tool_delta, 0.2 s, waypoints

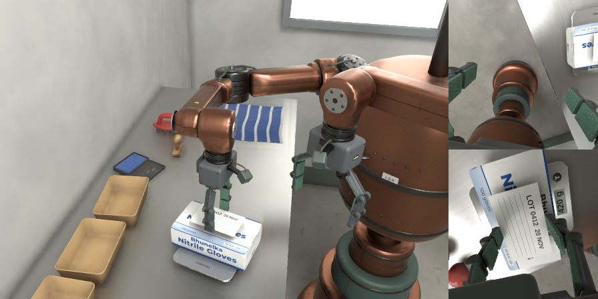R -2 720 768, 0 100 0, 42 0 91, 75. L 227 583 656, 0 100 0, -64 0 77, 138. Camera 1742, 1 56 83, 100 -2 0

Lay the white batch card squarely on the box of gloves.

R500500502500500500498 L500500500
